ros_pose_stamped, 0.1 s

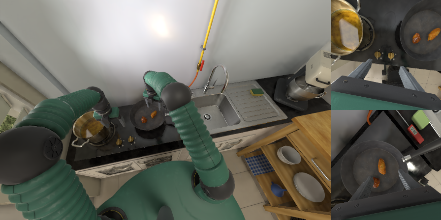R 582 -134 912, -1 0 -100, -65 -76 1, 75. L 501 125 974, 0 0 -100, -27 -96 0, 82. Base. Camera 100 -25 1611, 51 -20 -83, -37 -93 0
right_pose: {position: {x: 0.5824, y: -0.1337, z: 0.9122}, orientation: {x: 0.938, y: -0.346, z: -0.006, w: 0.004}}
right_gripper: {position: 0.0750}
left_pose: {position: {x: 0.5012, y: 0.1253, z: 0.9744}, orientation: {x: -0.990, y: 0.139, z: 0.000, w: 0.001}}
left_gripper: {position: 0.0820}
base: {forward: 0.0000, left: 0.0000, turn_left: 0.000}

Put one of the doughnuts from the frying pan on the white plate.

right_pose: {position: {x: 0.5984, y: -0.1255, z: 0.8815}, orientation: {x: 0.927, y: -0.375, z: 0.002, w: 0.000}}
left_pose: {position: {x: 0.5010, y: 0.1253, z: 0.9744}, orientation: {x: -0.990, y: 0.139, z: 0.000, w: 0.001}}
